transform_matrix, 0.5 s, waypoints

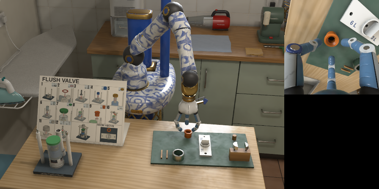R 362 296 67, 1 0 -100, 100 5 1, 50, tips 0 -33 147, 28 16 146, -29 17 147. Base. Camera 1836 309 1102, -85 -13 -51, -14 99 -1
matrix: -0.055 0.998 0.011 0.362 0.998 0.055 -0.002 0.296 -0.003 0.011 -1.000 0.067; gripper: 0.050; thumb: 0.000 -0.033 0.147; index: 0.028 0.016 0.146; middle: -0.029 0.017 0.147
base: 0.000 0.000 0.000

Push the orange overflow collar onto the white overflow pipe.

matrix: -0.055 0.998 0.009 0.358 0.998 0.055 0.005 0.303 0.005 0.010 -1.000 0.026; index: 0.029 0.017 0.146
